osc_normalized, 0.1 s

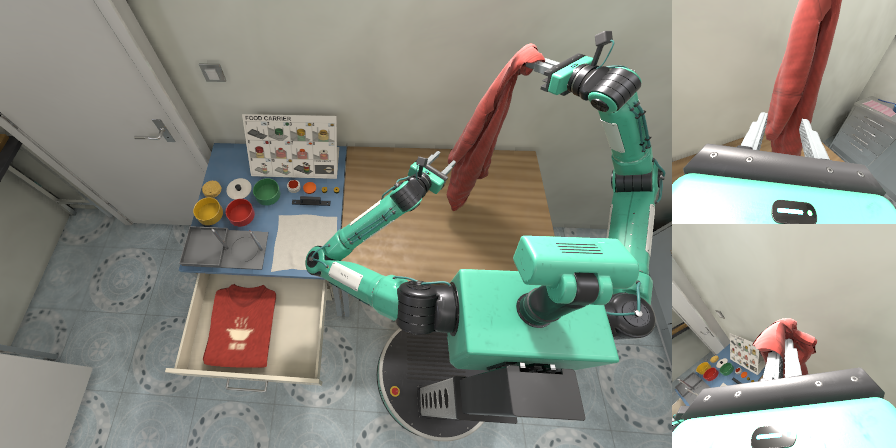R 644 -22 968, 79 54 -30, 57 -82 0, 4. L 558 144 668, 77 -62 -15, -63 -78 0, 48. Base. Camera -167 405 1625, 45 7 -89, 6 -100 -5

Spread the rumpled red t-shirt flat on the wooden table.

[0.001, -0.004, -0.001, 0.000, 0.000, 0.000, 1.00, -0.014, -0.046, 0.020, -0.007, 0.002, 0.072, 0.13, 0.000, 0.000, 0.000]
